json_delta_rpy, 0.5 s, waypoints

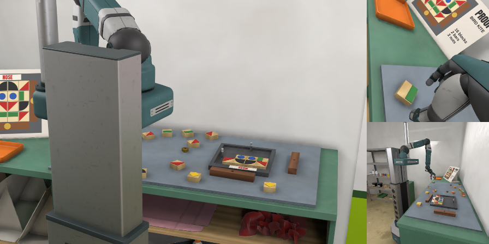R 274 391 89, 0 1 -100, 52 85 1, 35, tips 15 13 125, 15 81 125, 6 43 74. Base. Camera -1081 -833 821, 82 47 -33, 51 -86 2

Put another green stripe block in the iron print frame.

{"arm": {"position": {"x": -2.1, "y": 24.3, "z": -54.5}, "rotation": {"roll": 0.0, "pitch": 0.0, "yaw": 1.5}, "thumb": {"thumb_x": 0.1, "thumb_y": -0.2, "thumb_z": 0.0}, "index": {"index_x": -0.2, "index_y": -0.5, "index_z": 0.2}, "middle": {"middle_x": -0.8, "middle_y": 0.0, "middle_z": -0.3}}, "base": {"forward": 0.1, "left": 0.0, "turn_left": 0.0}}
